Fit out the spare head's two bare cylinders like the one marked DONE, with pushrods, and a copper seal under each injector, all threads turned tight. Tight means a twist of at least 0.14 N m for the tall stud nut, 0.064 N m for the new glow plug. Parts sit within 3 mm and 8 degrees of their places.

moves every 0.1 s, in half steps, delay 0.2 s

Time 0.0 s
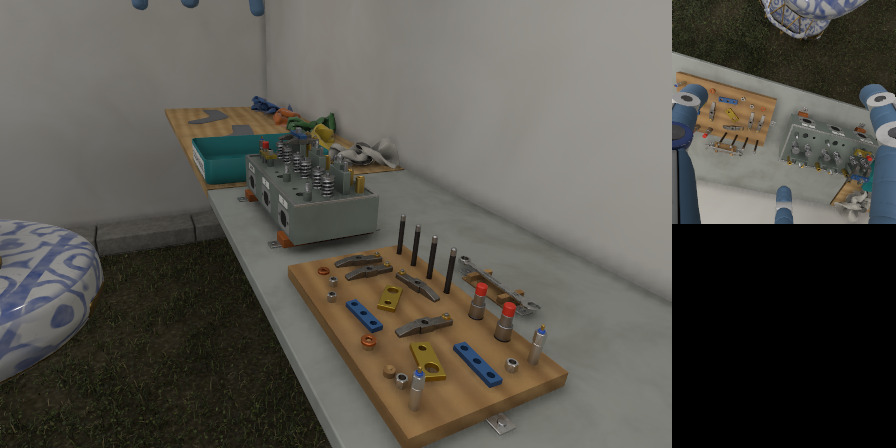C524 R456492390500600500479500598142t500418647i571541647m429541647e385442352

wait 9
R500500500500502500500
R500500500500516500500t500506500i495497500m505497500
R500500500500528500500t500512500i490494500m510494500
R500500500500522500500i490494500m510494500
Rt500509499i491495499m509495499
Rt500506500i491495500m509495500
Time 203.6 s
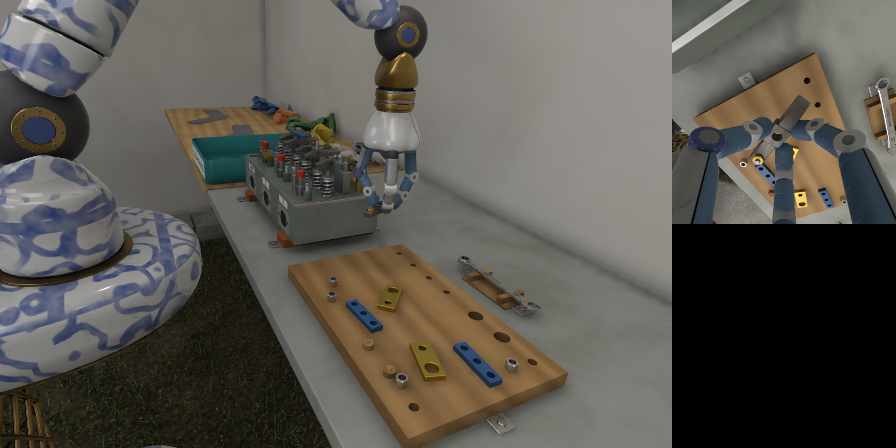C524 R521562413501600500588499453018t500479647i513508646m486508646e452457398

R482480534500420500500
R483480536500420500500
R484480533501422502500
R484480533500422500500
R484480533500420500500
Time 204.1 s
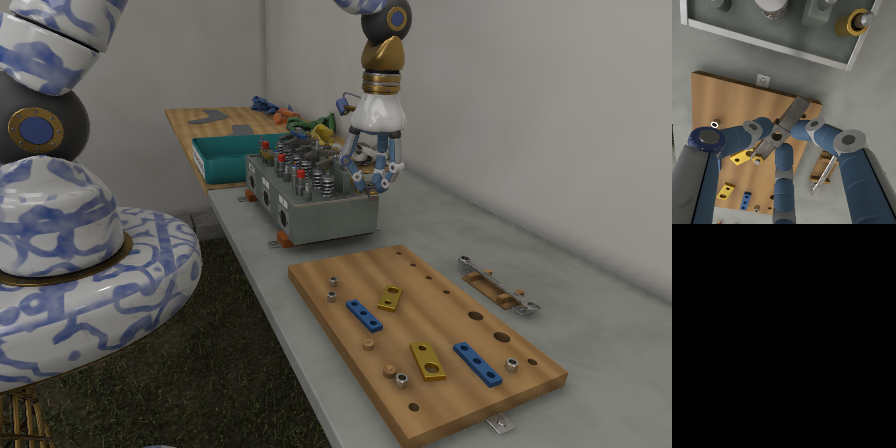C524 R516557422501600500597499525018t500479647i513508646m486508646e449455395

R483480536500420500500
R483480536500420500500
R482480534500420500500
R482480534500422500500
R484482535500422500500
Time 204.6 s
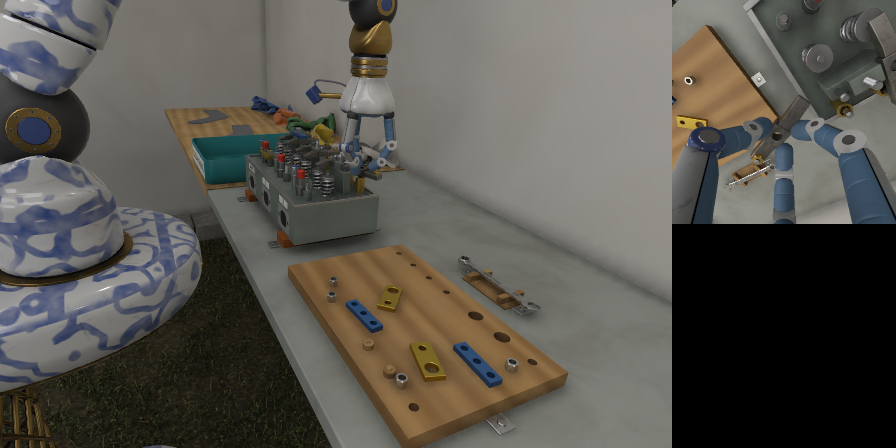C524 R512552431501600500556499583018t500479647i513508646m486508645e448454394

R483484536500420500500
R481486537498420501500
R483490536500424500500
R485506532500442500500
R486516525500464500500
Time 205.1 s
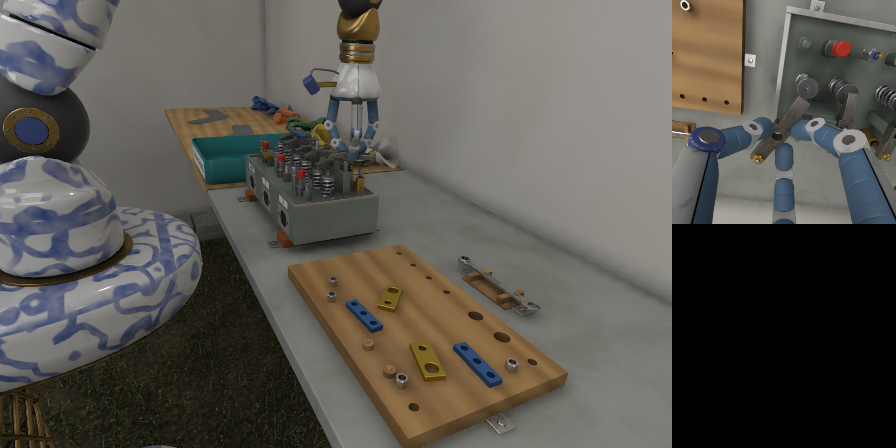C524 R507547440501600500486500599018t500479647i513508646m486508645e447453393

R490514516500484500500
hold
hold
hold
R499500498497494499500
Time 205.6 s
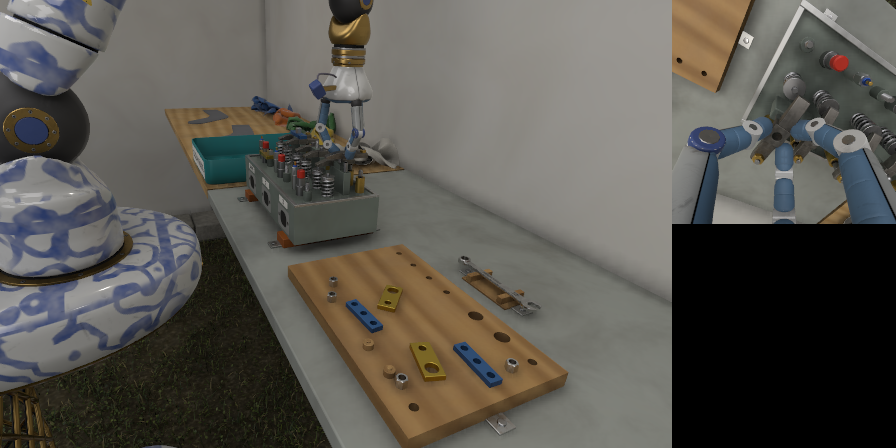C524 R504549446501600500457500590018t500479647i513508646m486508645e448455395

R498504496493484495500
R499508498493484495500
R499510498495490496500
R499510498
R499510498
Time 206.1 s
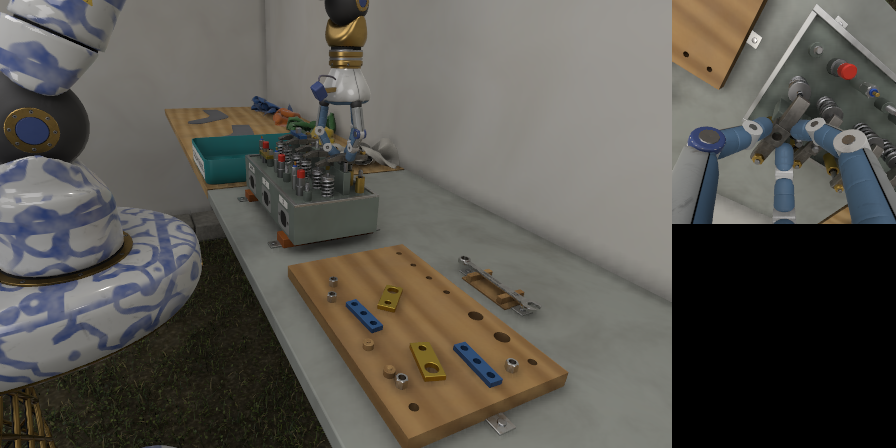C524 R504551445504600496450505586018t500479647i513508646m486508645e448455396

R500510500
R500512500
R500510500
R500510500
R501510497
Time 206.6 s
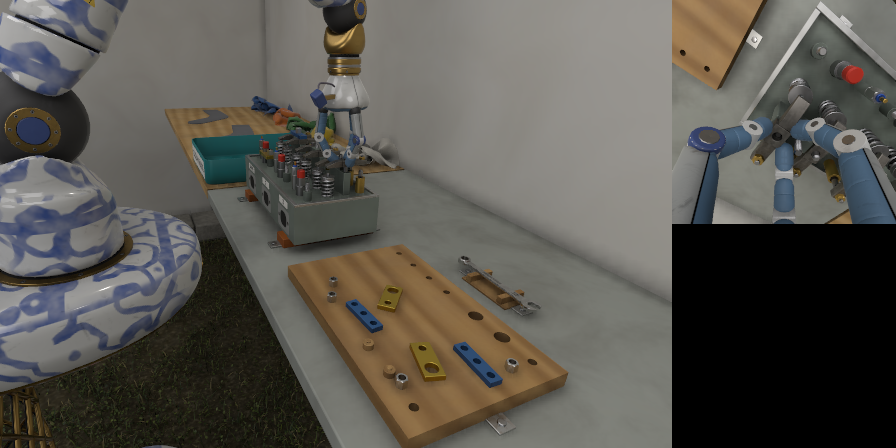C524 R504554446505600496449506586018t500479647i513508646m486508645e449455396

R499498498
hold
hold
hold
hold
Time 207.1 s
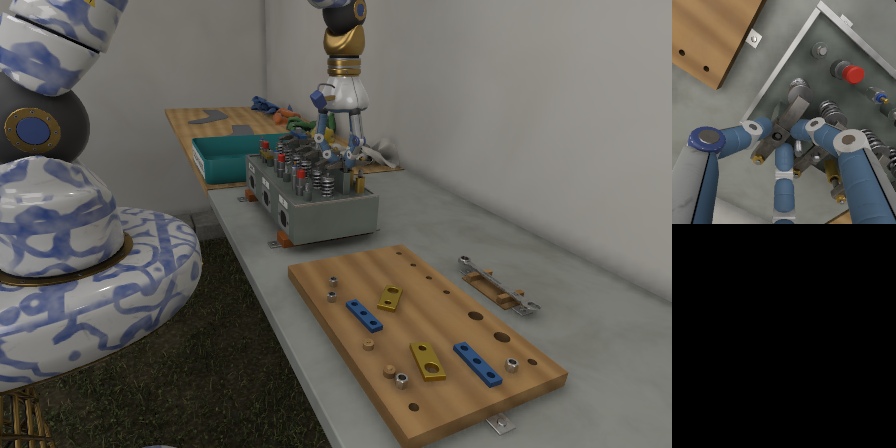C524 R504554446505600496449506586018t500479647i513508646m487508645e449455396

hold
Rt500504498i499497499m500498500
Rt500499500i499500500m501500500
Ri501500500m499501500
Rt500498500i502500500m498501500
Rt500498500i503501500m497501500
Rt500497500i504501500m496501500
Rt500499500
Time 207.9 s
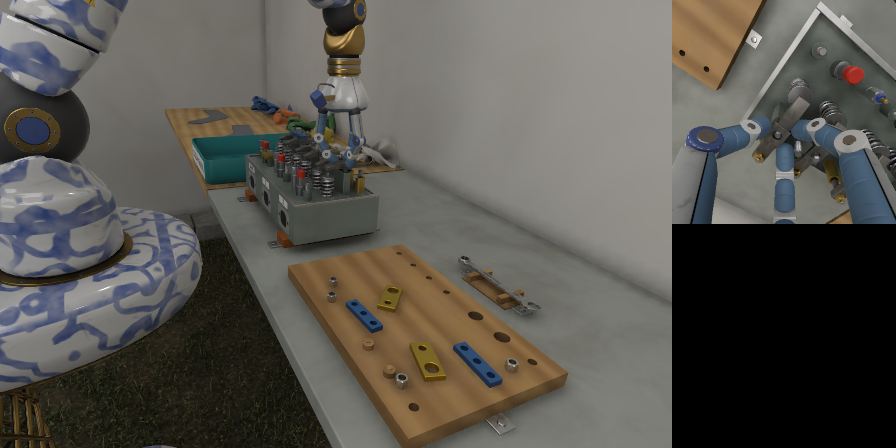C524 R504554446504600496449506586021t500477647i514509647m486509645e449455396

hold
R502488499500502500500t500501500i503502500m498501501
R501464497501504502500i503502500m498501501
R502454490501512502500m498501501
R503460476504524503500m498501501
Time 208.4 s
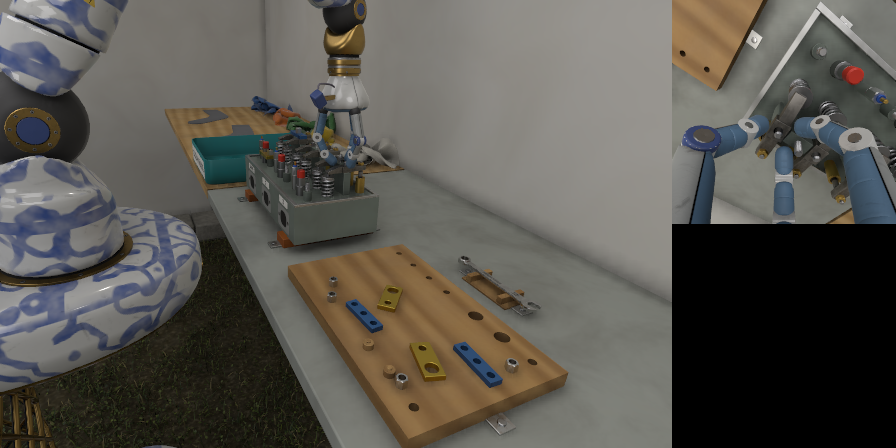C524 R504553445504600496449506586027t500476647i517510647m482510645e449455396

R504476464506534503500
R506484459507538505500
R503490467505530504500
R502494483
hold
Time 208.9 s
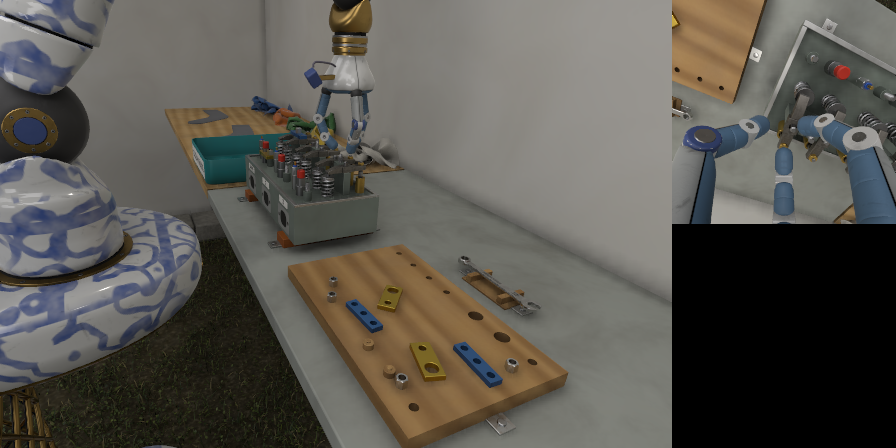C524 R505544439501600499470501595030t500476647i520512647m480511647e445452391

R501500502500500500500
hold
Rt500497501i503502501m497502501
Rt500484504i515508504m485509504
Rt500464505i533519505m467519505
Rt500453501i543525501m459524501
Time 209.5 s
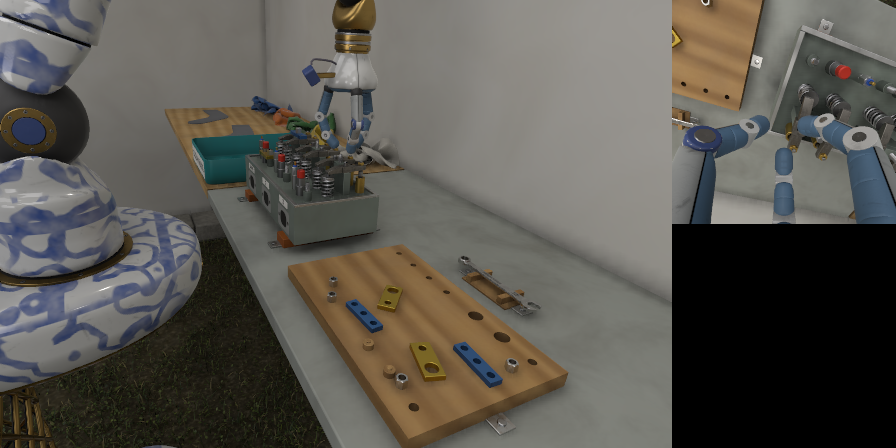C524 R505544437500600500476500597031t500476647i520512647m480512647e445451390

Rt500460497i538522496m462522496
Rt500475494
Rt500486496
hold
Rt500497499
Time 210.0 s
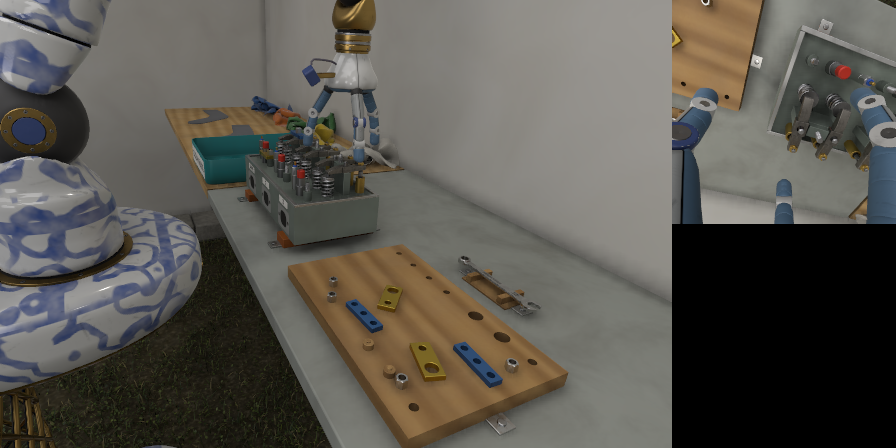C524 R505544437500600500476500597138t500423649i567539648m433539649e445451390

R499500498500502500500t500504500i499500500m501500500
R501508484500508500500t500510500i494497500m506497500
R503518467500518500500t500513500i490494500m510494500
R505522457500524500500t500511499i491494499m509494499
R505524454500526500500t500508499i492495499m508495499
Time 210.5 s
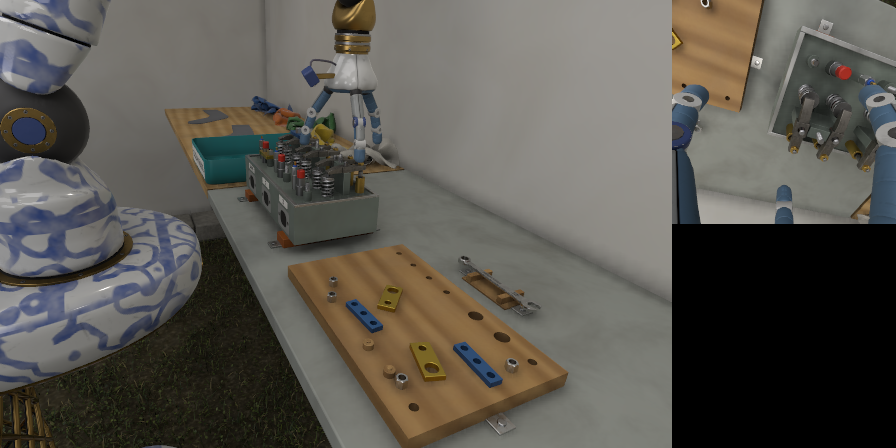C524 R505544436500600500478500598142t500421647i569540647m432540647e445451390

R505526453498526501500t500506500i491495500m509495500
R505526453498526501500t500505500i490494500m510494500
R505526453500526500500t500505500i489494500m510494500
R505526453500526500500t500506500i490494500m510494500
R505526453500524500500t500507500i490494500m510494500
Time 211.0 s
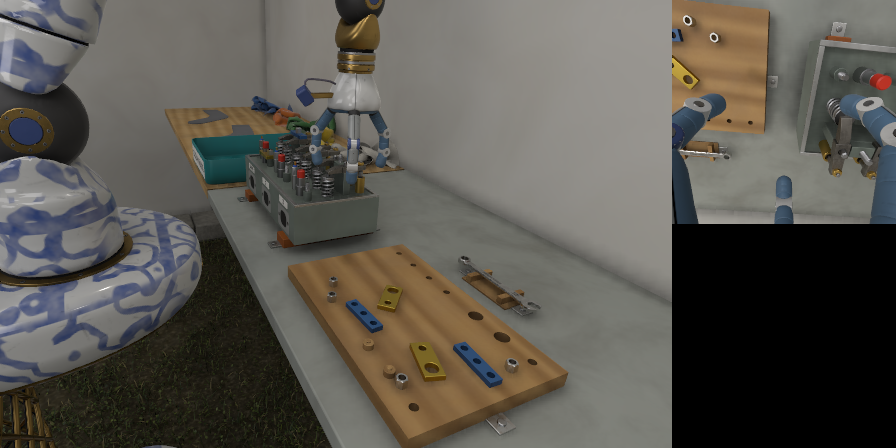C524 R506551424500600500501500600110t500435647i554531647m446531647e444450387

R505526454500526500500t500508500i490494499m510494499
R505524454500526500500t500509500i490494495m510494495
R505526453498526501500t500509500i490494491m510494491
R505526453498526501500t500509500i489494487m511494487
R505526453499526498500t500510497i490494490m510494490
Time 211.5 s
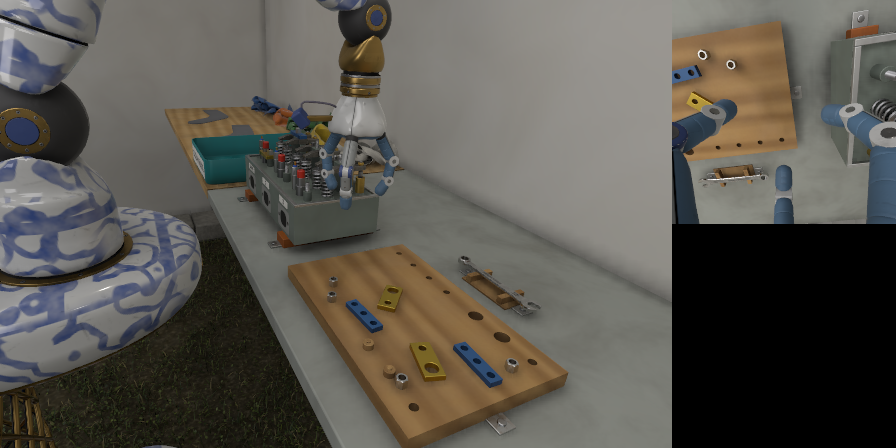C524 R508558411500600500525500597079t500446646i538522645m461522645e445450384

R505524454499524498500t500512492i490494494m510494494
R505524454500524500500t500512489i497498498m504498498
R505526454500526500500t500512489i496498500m504498500
R505526453500526500500t500510493
R505526453500526500500t500508497m502499500
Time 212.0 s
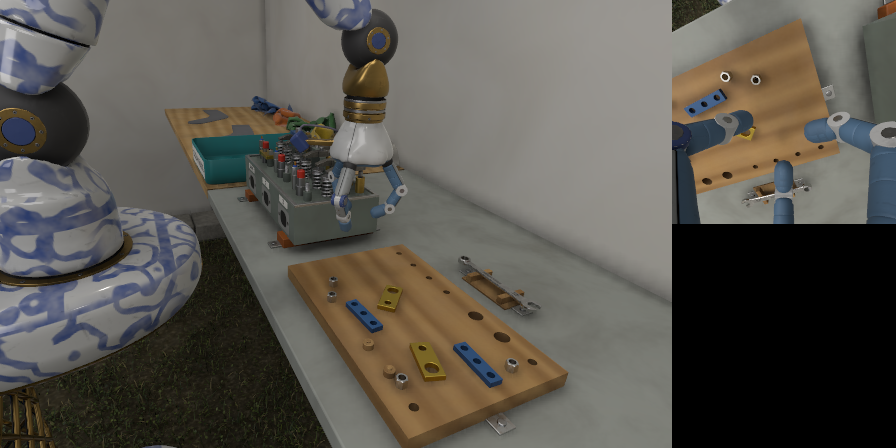C524 R509565399500600500547500588045t500463640i524514633m476514633e448451383

R505526454500526500500t500503500i499499499
R505524453497526499500t500496503i496498498m505497498
R505524453497526499500t500496500i499500500m501500500
R505526454500526500500t500503499
R505528454500526500500
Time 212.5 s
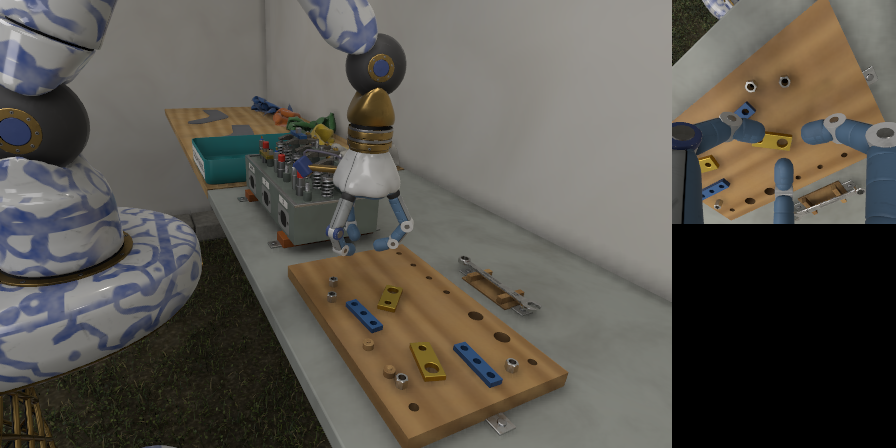C524 R511572386500600500566500575036t500472634i521512632m479512633e452453381

R505528454500526500500
R505528457500524500500
R504532460499522498500
R504532469499518498500
R501522481
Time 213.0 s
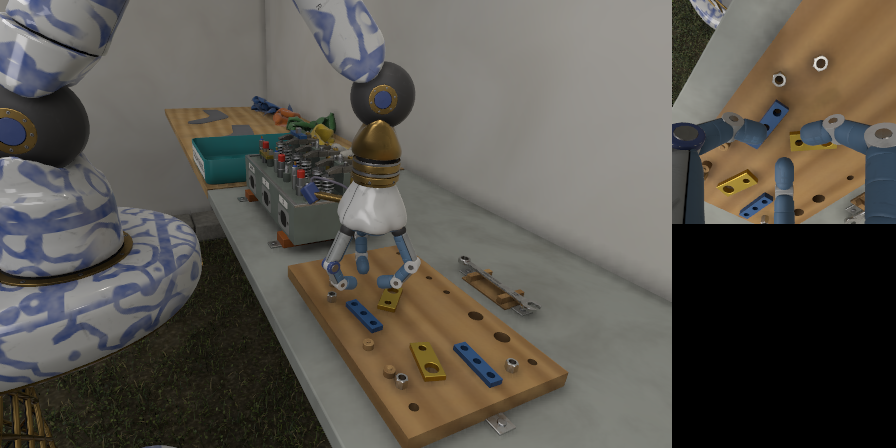C524 R512580374499600500582500557033t500475633i521512633m479512633e458456378

R501508493500504500500
hold
hold
R502514504500498500500
R503526505
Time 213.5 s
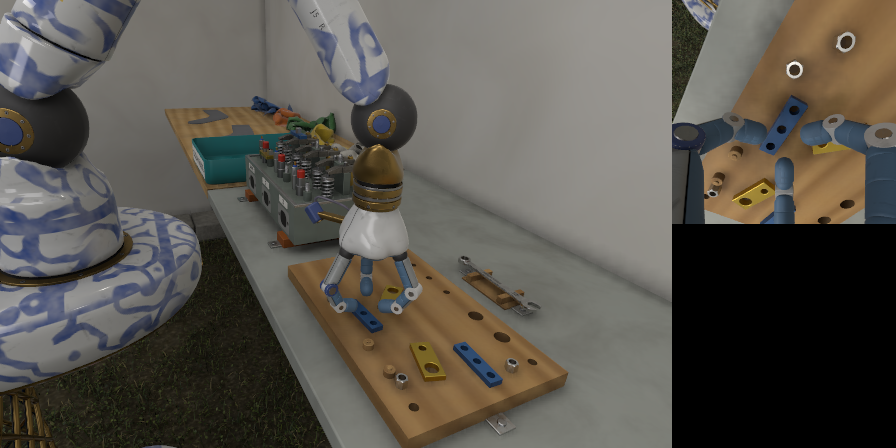C524 R513584370500600500587500549033t500475633i521512633m479513633e462458377

R502526504500498500500
R500518500
R498510501
R500506500
hold
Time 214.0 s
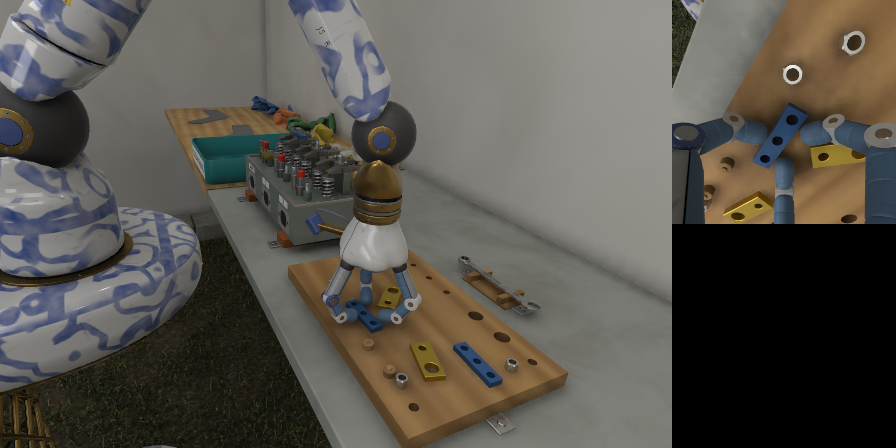C524 R513589370500600500586500551033t500475633i521512633m479513633e465461377

hold
R500502500t500502500i498498500m502498500
Rt500505500i496497500m504497500
hold
Rt500504500i496498500m504498500
Rt500498500i496498500m502499500
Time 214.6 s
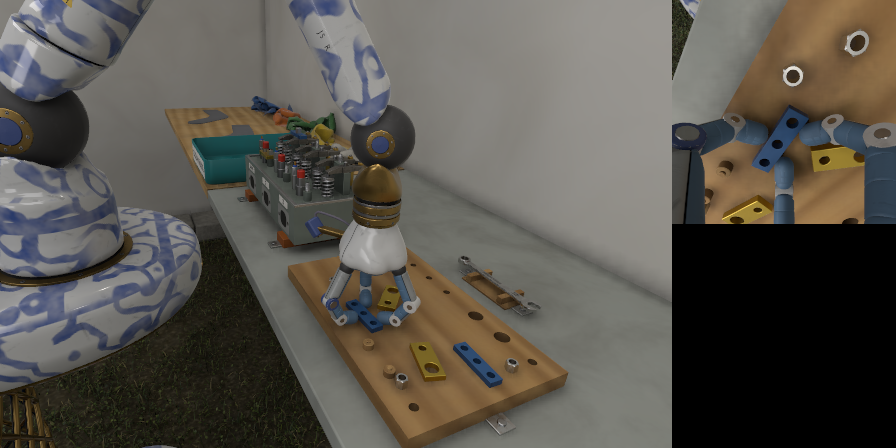C524 R513590371500600500586500551030t500477633i520511632m481511632e466461377

Rt500502498i496497497m504497497
Rt500506496i492495494m508494494
Rt500510494i489493491m512492491
Ri491494494m509493494
Rt500511494i494493496
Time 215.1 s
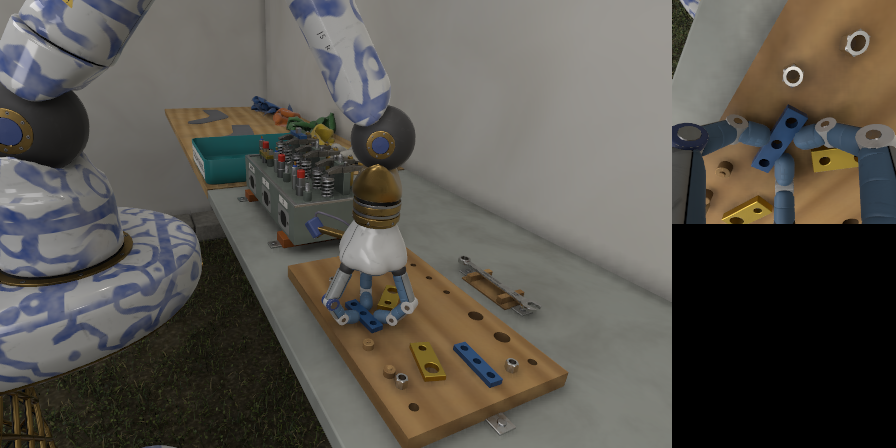C524 R513590371500600500586500551021t500478632i514509631m485509631e466461377

Rt500512494i497492498m504492497
Ri498492498m503492497
Rt500511494m503491497
R500496500
R499472503i499491497
R497444511i494493494m506493494
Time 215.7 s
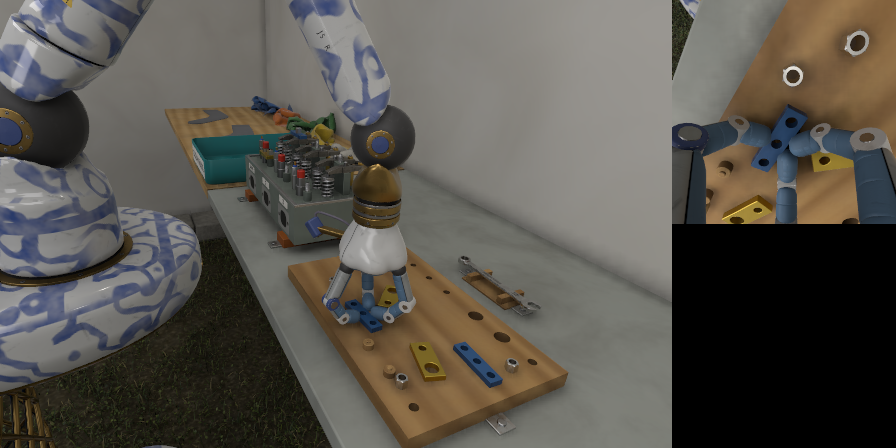C524 R513590371500600500586500551015t500479632i509509629m491509630e466461377

R493424533
R488420560500502500500
R483432581
R481446593i497493496
R480458601501502502500
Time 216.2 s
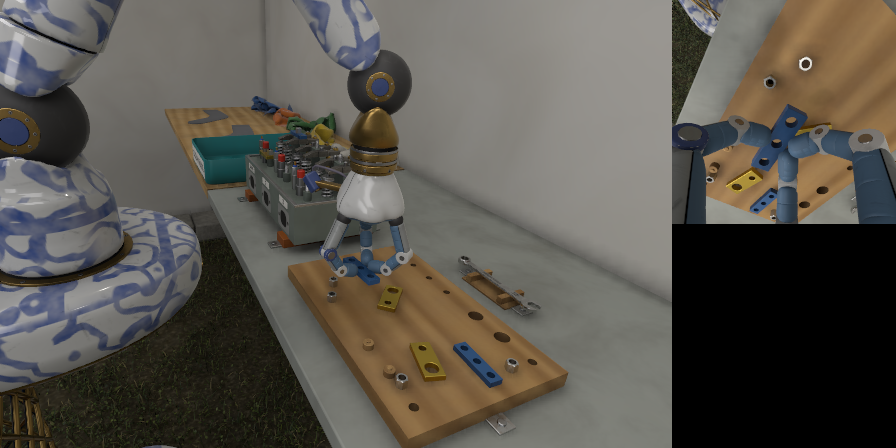C524 R511574380501600500587500550014t500479632i507509629m492509630e455454379

R480462605
R478464604500502500500
R479462603500502500500
R478464604
R480464605501502502500
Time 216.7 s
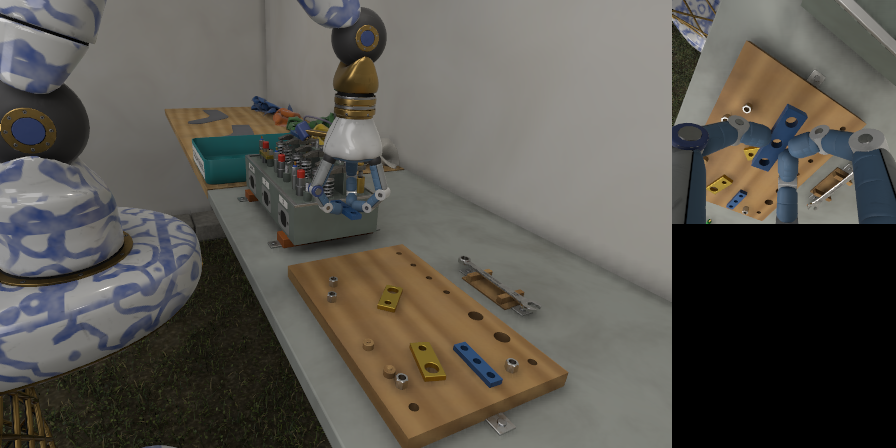C524 R505563406500600499588500548014t500479632i507509629m492509630e444450386

R479464603
R479464603502502499500
R479464603502502499500
R478462604
R478464604500502500500
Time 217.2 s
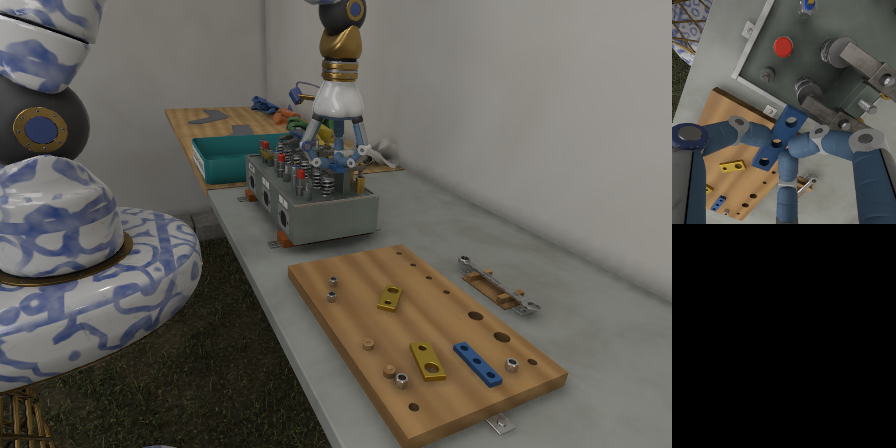C524 R500553434500600499589500546014t500479632i507509629m492509630e441451393

R479464603500504500500e497518547
R479466603
R480470605503502501500
R480496601
R483524588502502499500
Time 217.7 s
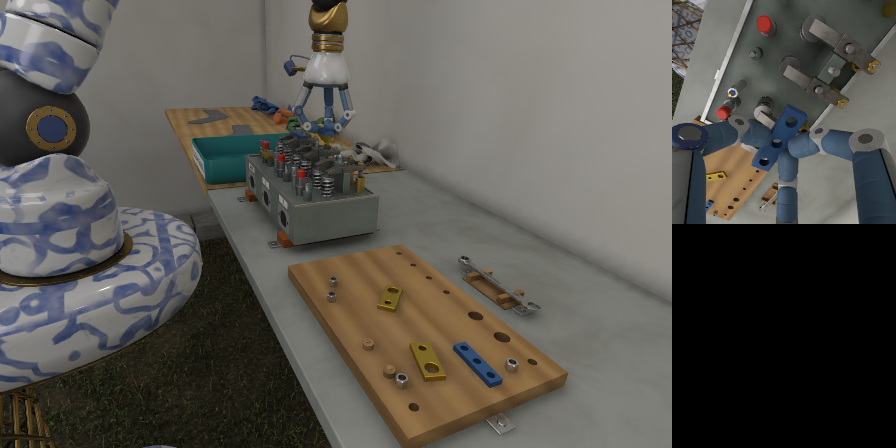C524 R493544462500600499590500544014t500479632i507509629m492509630e440455405

R488542558
R495546525
R500530504
hold
R499500498
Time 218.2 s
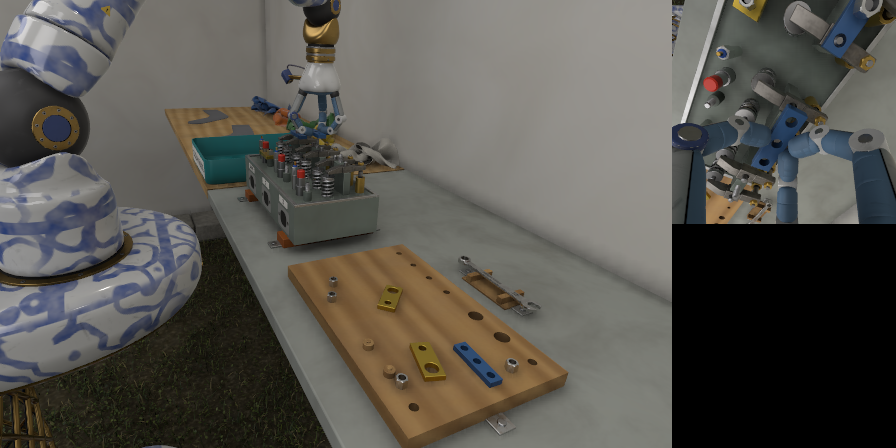C524 R490551478500600499590500543014t500479632i507509629m492509630e442463416

hold
Rt500508496i501495499m501494497
R504502498501502497500
R506506499503504492500
R504508500
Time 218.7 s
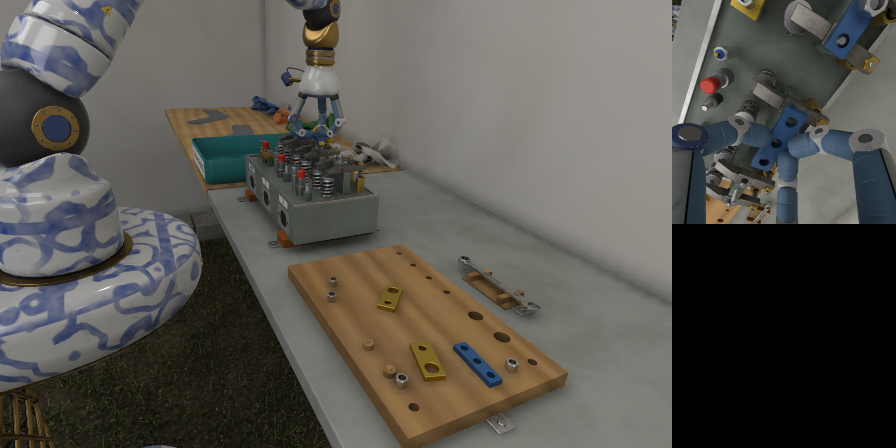C524 R490552478501600500590499543014t500479632i507509629m492509630e443463416

R502508499
R502510499
R500510500
R499510498
R499510498
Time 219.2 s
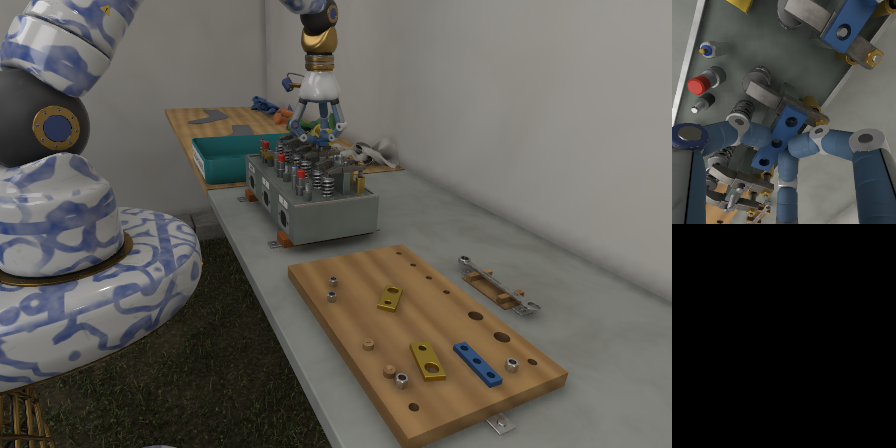C524 R491554478504600501591496542014t500479632i508509629m492509630e442463416

R500510500
R500508500t500508495i501494498
R500504500t500509495i499493498m503493496
Rt500510494i498493497m504492495
R500500500t500511493i498492496m504492494
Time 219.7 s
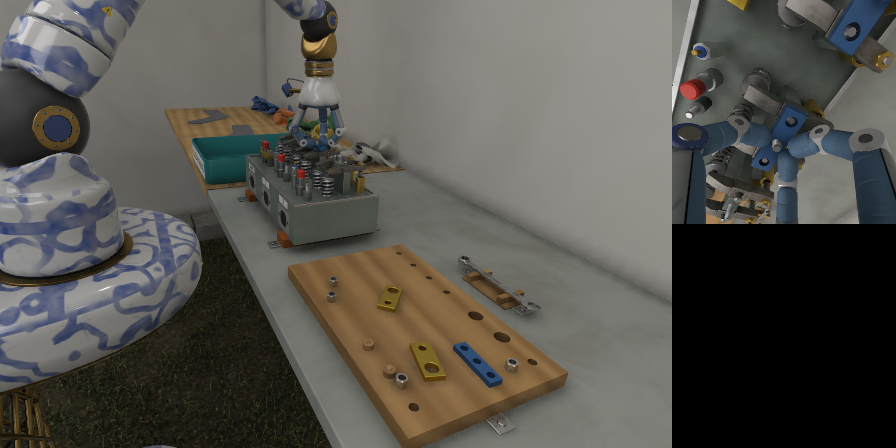C524 R491557477504600501591496542014t500479632i508509629m492509629e442463417

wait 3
Rt500506497i499496498m502495497
Rt500501500i500499500m500499500
Rt500499500i501500500m499500500
Rt500498500i502501500m498501500
Rt500498499i503501500m497501500
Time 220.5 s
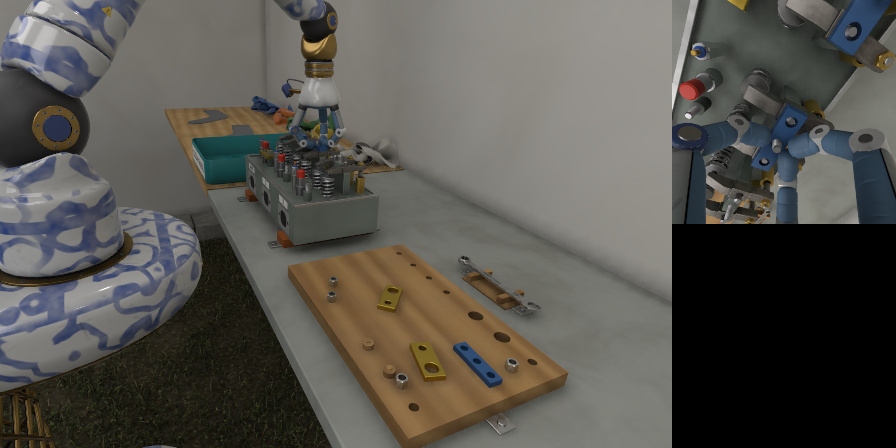C524 R491557478504600501591496542014t500479633i507509629m492509629e442463417

Rt500497499i503502500m497502500
Rt500495500i509503502m491503502
Rt500498500i509503502m491503502
Rt500500501i509502503m492502503
Rm495501501
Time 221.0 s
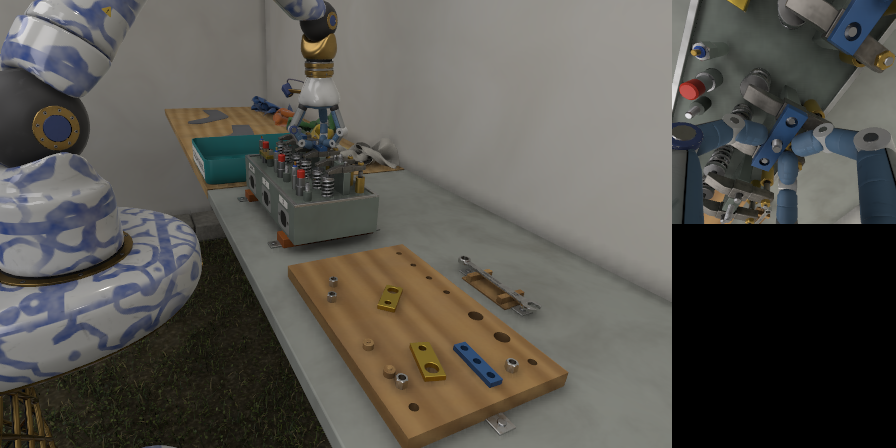C524 R491557478504600501591496542022t500475632i511511629m488511630e442463417

Ri503500502m497500501
Rt500501500i502500501
R499486498
R501460497
R507442483
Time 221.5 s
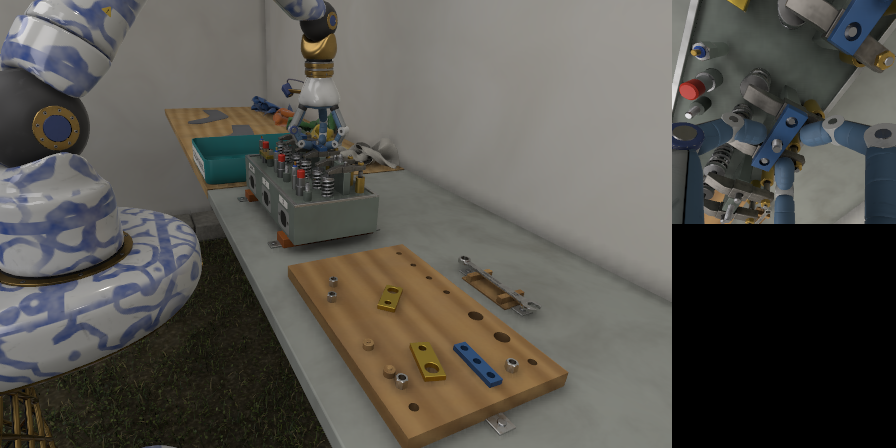C524 R491557478504600501591496542033t500475633i520513632m480512632e442463417

R519438454m499500500
R530456428
R537486411
R540510403
R540520400498502501500
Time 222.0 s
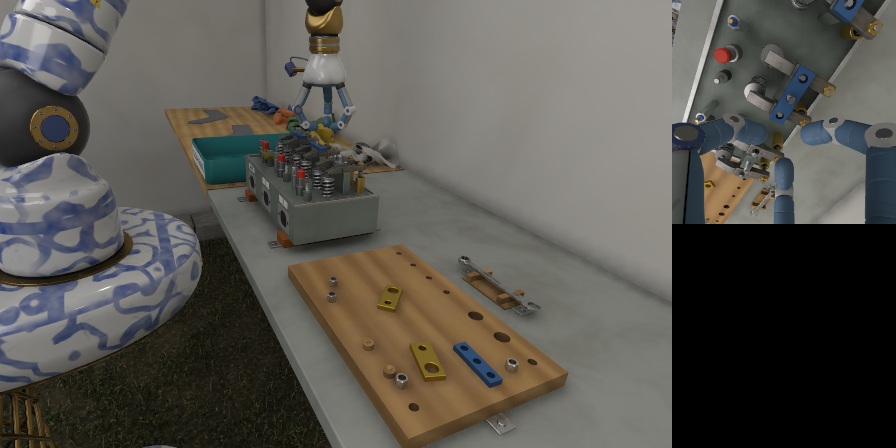C524 R495545469504600502591496542033t500475633i521513633m479512632e441458410

R541524402
R540524403
R540524403499500503500
R540524403
R541524402498502501500
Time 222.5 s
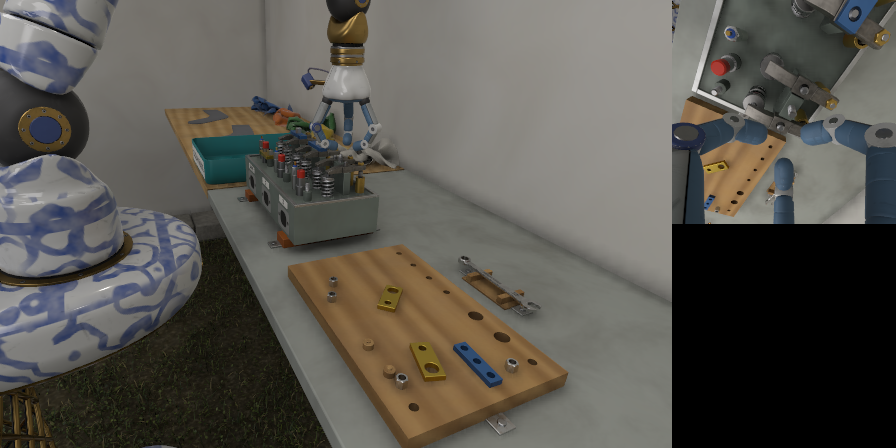C524 R506550443504600501591496541033t500475633i521513633m479512632e443453399

R541524402
R540524403
R540524403500502500500
R540524403
R541526402
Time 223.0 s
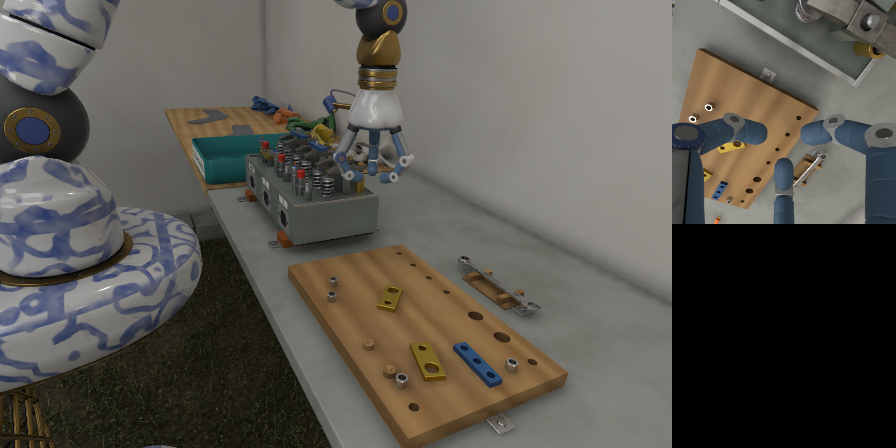C524 R516556417502600501591498541033t500475633i521513633m479512632e449453391

R540526405498500501500
R540524405
R540524403498502501500
R541524402e540524477
R541524402
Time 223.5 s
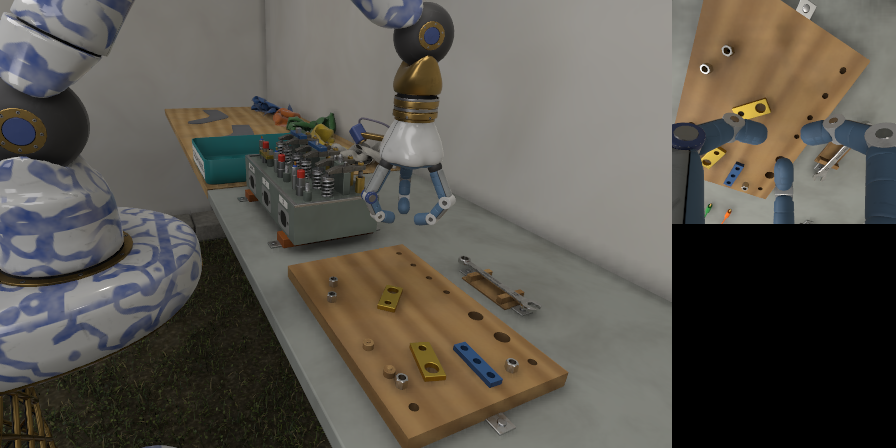C524 R527563391501600501592498540033t500475633i521513633m479512632e458457384

R540524405
R540526403500502500500
R540528403
R538536408
R535548416
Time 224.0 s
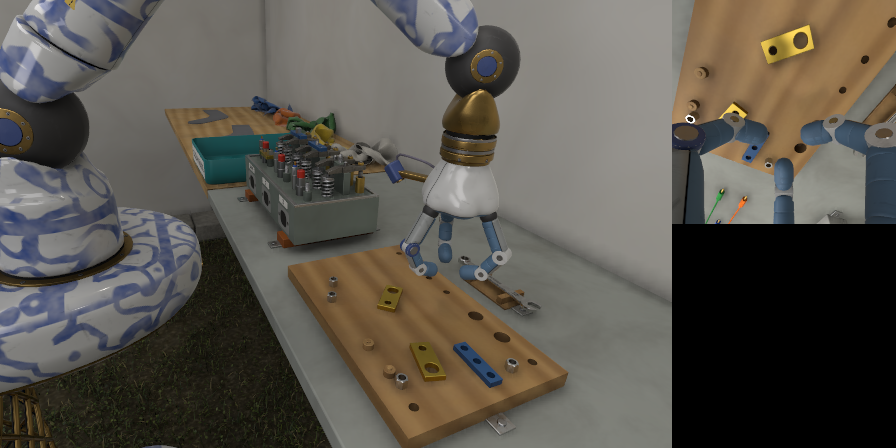C524 R538570366501600501592499539033t500475633i521513633m479512632e469464376

R528556436497500499500
R517554464
R506540486
R501520497
R500504500500500500500
